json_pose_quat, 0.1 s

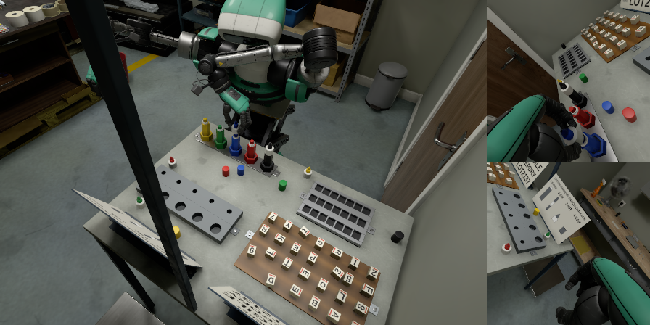R 549 -308 1062, 0 0 -100, 90 43 0, 17, tips 15 24 124, 15 69 125, 6 43 74, -10 40 66, -22 39 60. L 417 75 992, 1 0 -100, -2 -100 0, 21, tips 15 -27 124, 24 -63 125, 7 -64 125, -10 -43 56, -22 -41 51. Base. Camera 1084 399 1639, -61 -26 -75, -43 90 3
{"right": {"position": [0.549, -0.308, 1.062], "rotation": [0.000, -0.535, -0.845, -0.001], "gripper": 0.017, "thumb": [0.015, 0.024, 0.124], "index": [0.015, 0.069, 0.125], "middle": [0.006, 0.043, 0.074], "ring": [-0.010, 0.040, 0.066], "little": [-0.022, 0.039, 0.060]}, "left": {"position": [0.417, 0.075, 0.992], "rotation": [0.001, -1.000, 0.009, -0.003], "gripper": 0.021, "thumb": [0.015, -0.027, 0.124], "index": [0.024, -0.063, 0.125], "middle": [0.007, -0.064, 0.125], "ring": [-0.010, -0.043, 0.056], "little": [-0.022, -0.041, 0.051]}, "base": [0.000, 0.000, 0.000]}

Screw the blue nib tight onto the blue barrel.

{"right": {"middle": [0.006, 0.044, 0.075], "ring": [-0.010, 0.040, 0.065], "little": [-0.021, 0.039, 0.060]}, "left": {"position": [0.416, 0.076, 0.989], "rotation": [0.007, -1.000, 0.009, -0.009], "gripper": 0.006, "thumb": [0.016, -0.036, 0.122], "index": [0.023, -0.058, 0.124], "middle": [0.006, -0.059, 0.123], "little": [-0.021, -0.041, 0.052]}}
